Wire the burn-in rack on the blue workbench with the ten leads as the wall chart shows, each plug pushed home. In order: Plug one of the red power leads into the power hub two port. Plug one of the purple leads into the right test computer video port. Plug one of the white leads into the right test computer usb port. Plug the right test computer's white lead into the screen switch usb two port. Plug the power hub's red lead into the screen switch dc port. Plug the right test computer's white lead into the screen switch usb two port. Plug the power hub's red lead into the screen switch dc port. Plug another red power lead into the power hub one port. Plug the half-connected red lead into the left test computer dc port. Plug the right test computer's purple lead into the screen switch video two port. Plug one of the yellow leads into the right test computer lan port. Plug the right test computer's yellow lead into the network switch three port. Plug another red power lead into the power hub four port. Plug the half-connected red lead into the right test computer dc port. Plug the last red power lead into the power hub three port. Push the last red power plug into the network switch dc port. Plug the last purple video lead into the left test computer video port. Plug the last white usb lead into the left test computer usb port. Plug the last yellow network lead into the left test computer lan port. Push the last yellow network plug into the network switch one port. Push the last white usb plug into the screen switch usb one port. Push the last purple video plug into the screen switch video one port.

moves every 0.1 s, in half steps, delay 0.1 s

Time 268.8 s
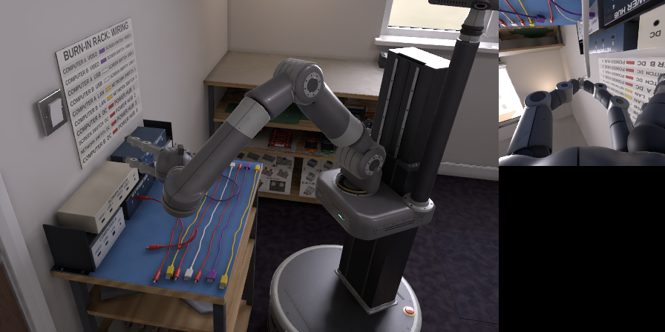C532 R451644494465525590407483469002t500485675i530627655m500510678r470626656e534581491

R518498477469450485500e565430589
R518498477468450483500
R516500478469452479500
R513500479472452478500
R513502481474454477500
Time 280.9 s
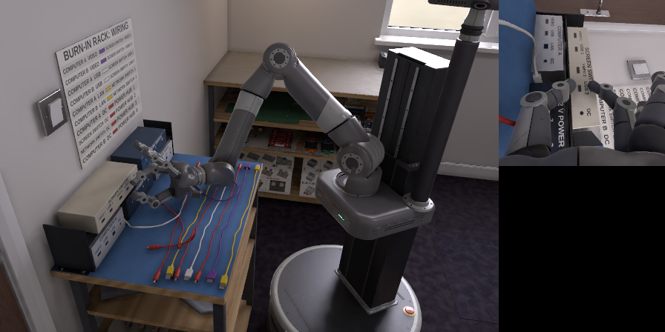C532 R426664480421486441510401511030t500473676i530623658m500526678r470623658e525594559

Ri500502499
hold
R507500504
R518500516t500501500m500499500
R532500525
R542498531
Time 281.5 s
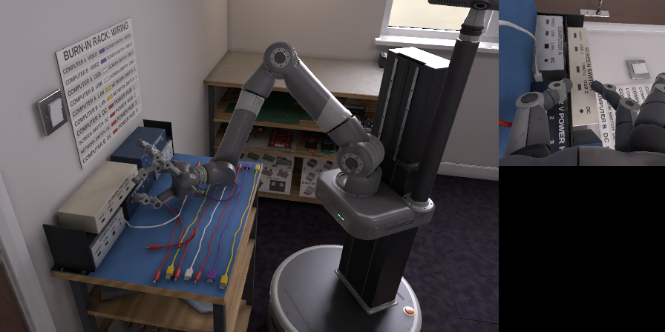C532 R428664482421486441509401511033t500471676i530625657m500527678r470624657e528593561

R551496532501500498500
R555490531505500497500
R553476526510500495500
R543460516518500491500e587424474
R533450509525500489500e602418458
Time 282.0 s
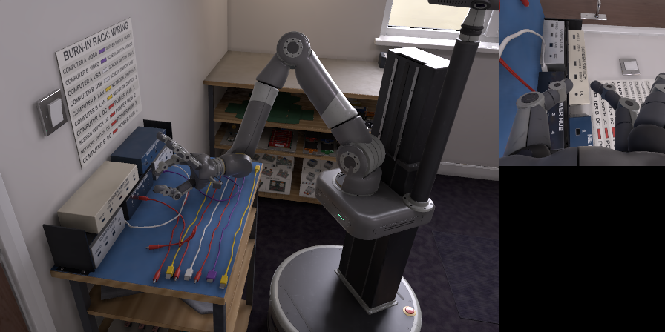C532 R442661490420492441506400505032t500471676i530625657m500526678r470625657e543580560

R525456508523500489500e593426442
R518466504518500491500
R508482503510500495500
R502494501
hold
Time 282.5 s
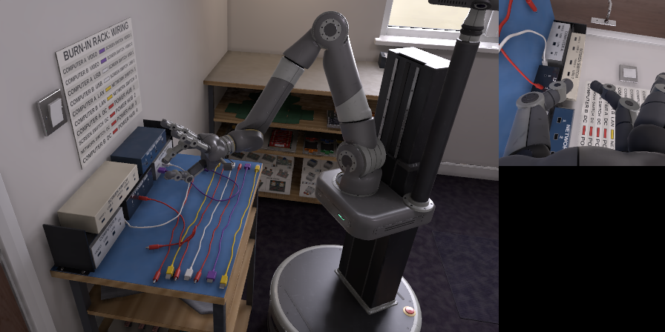C532 R447652491420508441498401490032t500471676i530625657m500526678r470625657e559567548

hold
R501494496520500503500
R503488492539504504500
R507484485547506505500
R506486487547508503500
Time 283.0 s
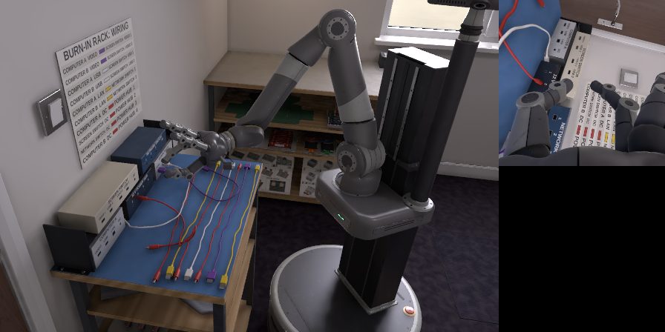C532 R448650490418519446501406467032t500472676i530625657m500526678r470625657e567562535

R506486487546510501500
R507484485542512499500
R504486487537516496500
R504488489532516492500
R506488487525516489500
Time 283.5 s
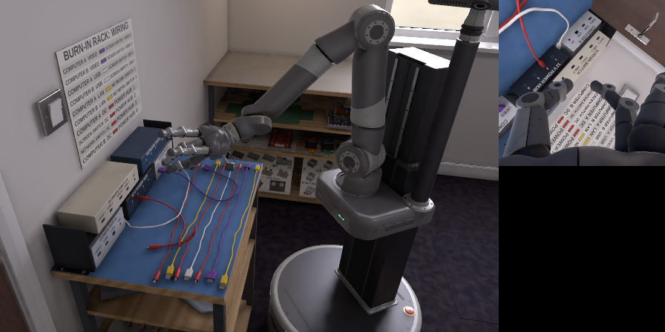C532 R449647487414536464494423436032t500472676i530625657m500526678r470625657e585558514

R506488489521518486500
R506490487516518482500
R504490489513516481500
R503492492508512482500
R502492494506510483500
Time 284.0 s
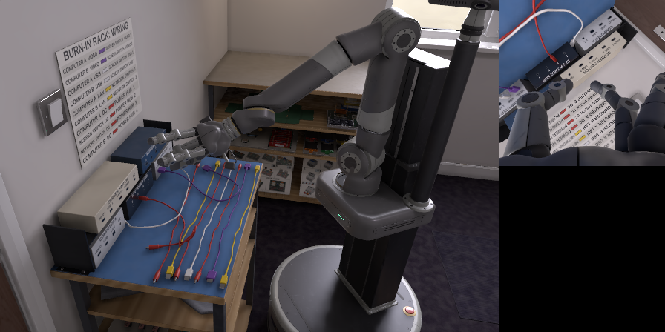C532 R451645485417553484474437427032t500472676i530625657m500526678r470625657e592558508

R504494495506510481500
R504494493507508479500
R503496492508506477500
R504498493509502473500
R506500494514498471500
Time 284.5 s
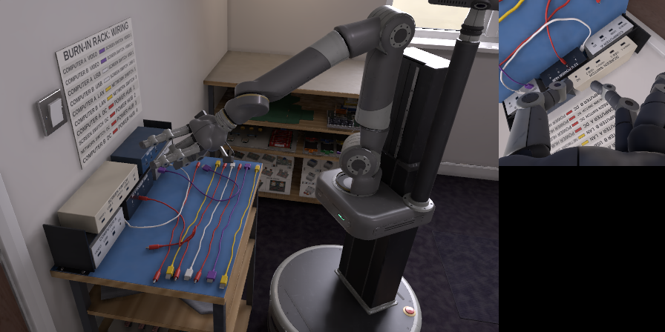C532 R452644483430571494456451425032t500472676i530625657m500526678r470625657e588558514

R507502492520490473500
R507504492525484475500
R508508496527482475500
R508510496527482475500
R507512498525484477500
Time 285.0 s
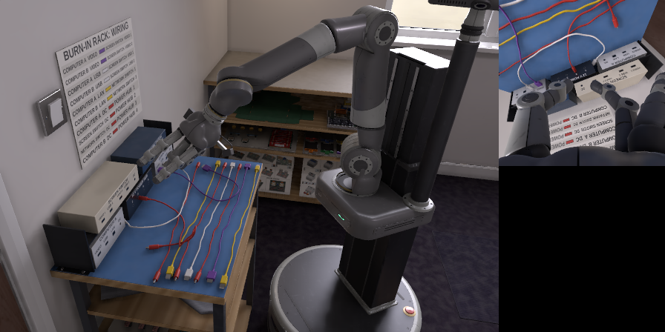C532 R455645482448585503458478412032t500472676i530625657m500526678r470625657e577559516

R507512498520486477500
R507510498516488478500
R504510499513490481500
hold
hold
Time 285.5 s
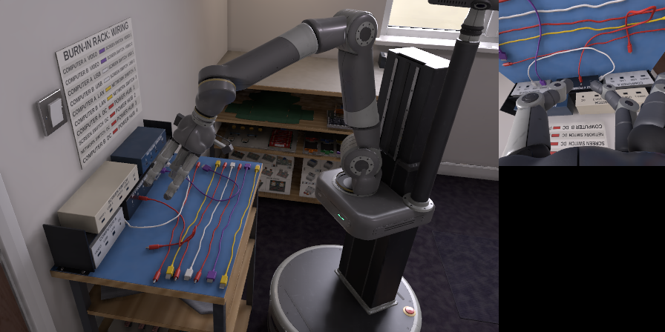C532 R457649481464593512467500406032t500472676i530625657m500526678r470625657e566561517

R500498500500500500500
hold
hold
Rt500499500m500502500
Rt500487504m500513503
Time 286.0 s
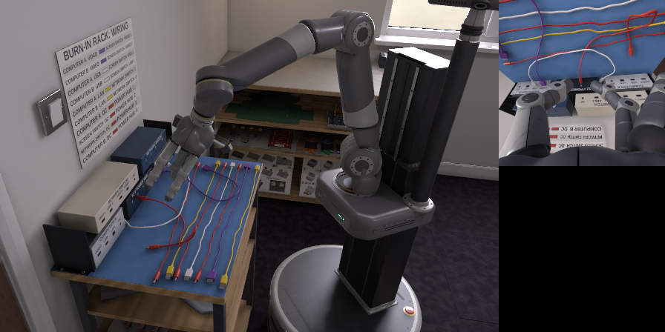C532 R457648481464593512467500406032t500471676i530625657m500526678r470625657e566561517

Rt500465506m500535505
Rt500451503m500551502
Rt500449496m500550496
Rt500465494
Rt500480495
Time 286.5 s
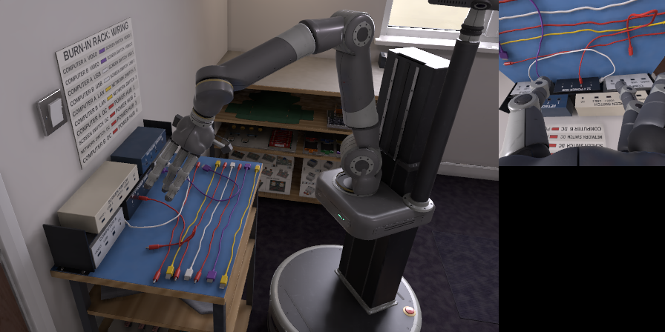C532 R457648481464593512467500406147t500416679i530625657m500586680r470625657e566561517

Rt500491497
hold
Rt500504499m500495500
R495502496t500511500m500488500
R492504491498498499500t500511500m500489500
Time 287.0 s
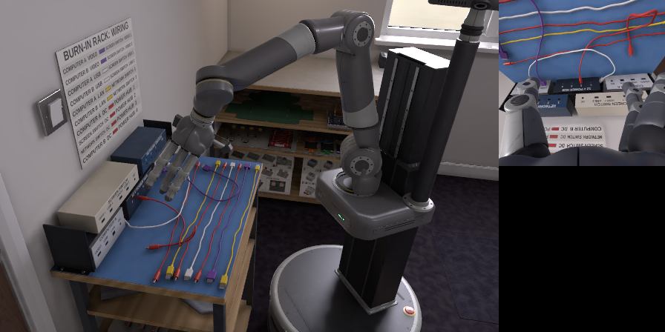C532 R456648481464593512467500406147t500414677i530625657m500584679r470625657e566561517

R489506488498496499500t500510499m500490499
R487506487498496499500t500507499m500490499
R484506486498496499500t500507499m500489499
R482506484496496499500t500506500m500488500
R481508481496494499500t500507500m500487500
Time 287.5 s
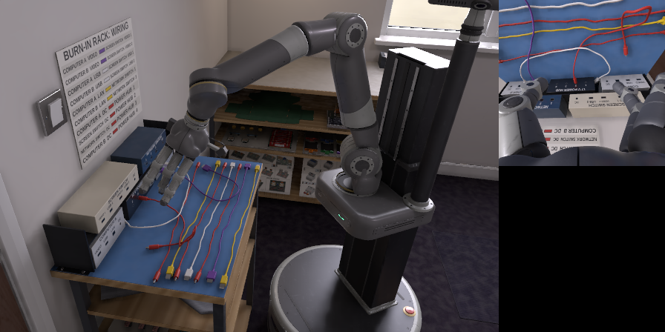C532 R452650477465593509471498404117t500426676i530625657m500566678r470625657e560562518

R480508479496494499500t500507500m500487501
R478510476496494499500t500508500m500487500
R477510475496492499500t500509500m500488499
R476510477496492499500t500509500m500488494
R476510477496494499500t500510500m500488488
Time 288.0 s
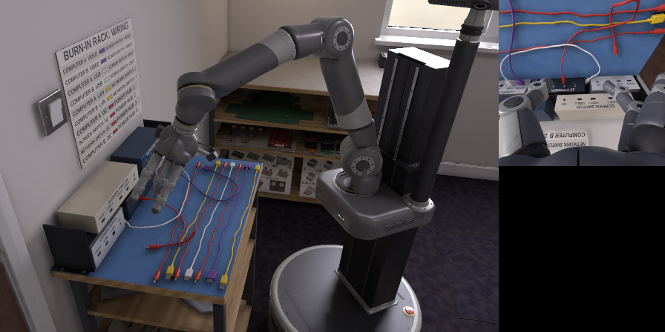C532 R446653471467594504477495403086t500437676i530625657m500546676r470625657e552565518

R476510477496494499500t500510500m500487484
R476512477496494499500t500510500m500489488
R475514479496494499500t500509499m500490494
R475518481496494499500t500511492m500491498
R476522484496494499500t500512487m500488499
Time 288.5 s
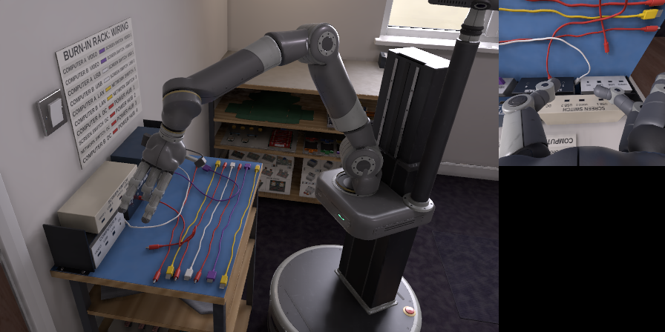C532 R439657464468595499482493402053t500452674i530625657m500528660r470625657e543570517

R480522485496494499500t500512484m500495500
R479524487496494499500t500512488m500495500
R480526489497496497500t500509493m500497500
R481528494t500507498
R483526494498496499500t500505500
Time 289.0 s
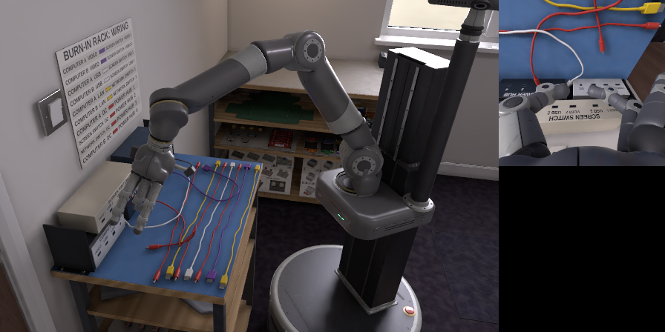C532 R434664461471596495486491401027t500469657i530625657m500519660r470625657e535575517

R485524495498496499500t500505501
R486520497498498499500t500506500
R489520496499498497500t500506500
R491516497t500505500
R492514497t500499500
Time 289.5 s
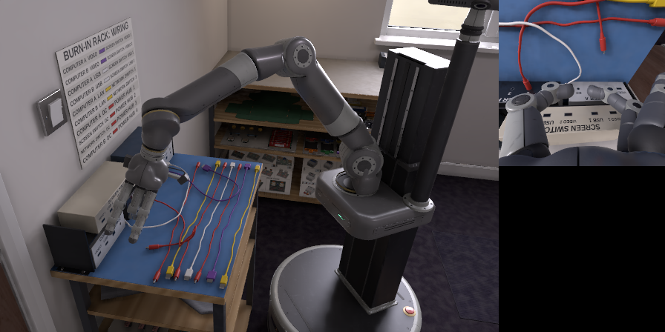C532 R430670460473596494488490401020t500476658i530625657m500519660r470625657e529579516

R494510498500498500500t500503498i500498502m500493497r500498502
R494508498t500500499i500499500m500499500r500500501
R496508499t500504499i500498502m500495498r500497503
R498504499t500502501i500501499m500503502r500501500
Ri500504496
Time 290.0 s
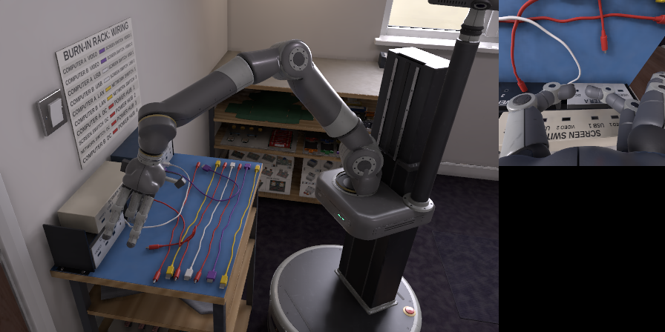C532 R429672460473596493489490401013t500479657i530622660m500515659r470623658e528580516

Ri500503497
Ri500503497
Ri500504496m500501500
Rr500502498
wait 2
R493516502
R486534504
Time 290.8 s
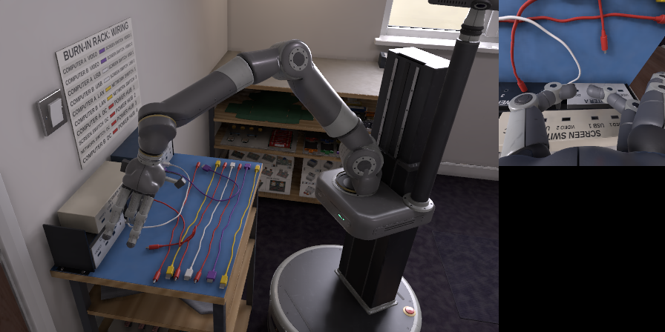C532 R428673460473596493489490401016t500479658i530622660m500519660r470623659e527581516

R482544503e475522506
R486542504
R492536504
R497530501
R500516500
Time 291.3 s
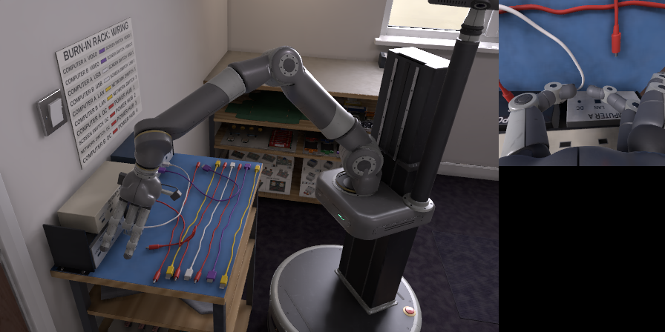C532 R425684460473596493489490401016t500479658i530622660m500519660r470623659e522586517

hold
hold
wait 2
Rt500505500i500503497m500495500r500502498
hold
Rt500505500m500495500
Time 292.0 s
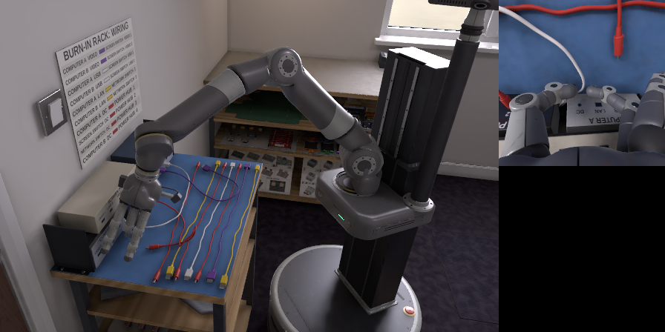C532 R425684460473596493489490401010t500482658i530621660m500515660r470622659e522586517

Rt500504500m500495500
Rt500503500m500495500
Rt500503500m500495500
Rt500504500m500495500
Rt500505500m500494500
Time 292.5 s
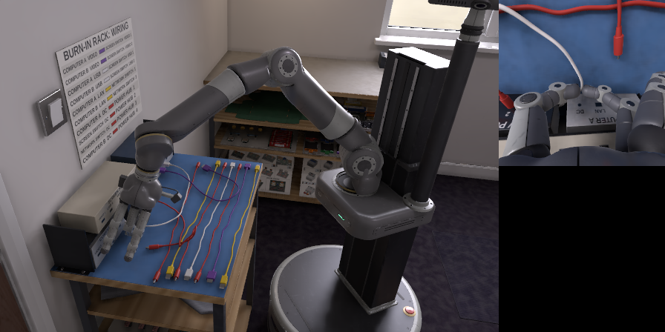C532 R425684460473596493489490401000t500486659i530621660m500510661r470622659e522586517

Rt500505499m500494499
Rt500502498m500497498
Rt500504497i500502498m500493496r500501499
Rt500506496i500498502m500491494r500497502
Rt500507496i500494505m500490494r500493506
Ri500492506r500492506
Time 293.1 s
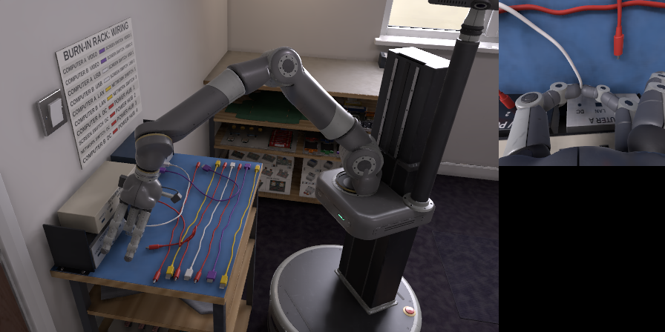C532 R425684460473596493489490401000t500487659i530619662m500508661r470618663e522586517

Ri500492506r500494504
Ri500494504r500495503
Ri500494504r500493504
R508500496i500495503r500492505
R520498490i500495503r500492505
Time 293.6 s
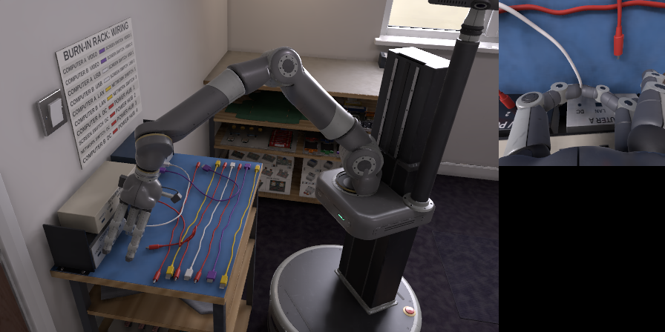C532 R425684460473596493489490401000t500488658i530608670m500507660r470607670e522585517

R530492485498500499500i500496503r500494503
R537490485499502497500i500495502
R539484490499508496500i500498501r500498501
R539474496499514491500i500500499r500496502
R537470502499514489500i500497501
